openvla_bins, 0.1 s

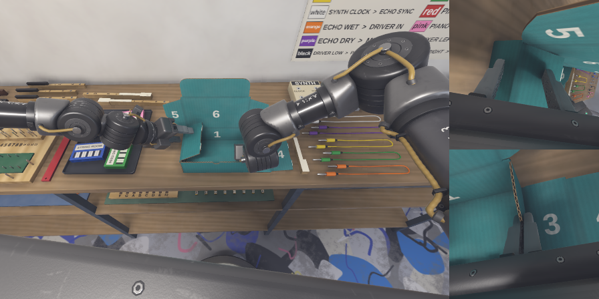R 83 0 695, -1 -8 100, 100 -1 1, 3. L -136 -47 664, 58 -1 82, 75 -40 -53, 56. Base. Head 7 55. Camera 601, 0 -57 -82

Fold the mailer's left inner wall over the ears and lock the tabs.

128 128 128 128 128 128 0 131 130 130 128 111 140 129 128 128 128 128 128
